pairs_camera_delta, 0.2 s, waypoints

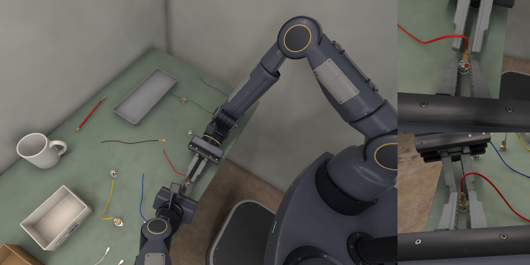R -25 138 689, -50 84 -21, -86 -47 19, 13. L -39 169 688, 25 -30 92, 92 37 -13, 15. Camera 1548, 8 -50 -86

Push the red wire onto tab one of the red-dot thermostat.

R: position x=+0 y=+0 z=-2 | L: position x=+0 y=+0 z=+0 rotation rx=-0.1 ry=+0.0 rz=+0.0 grip=-15
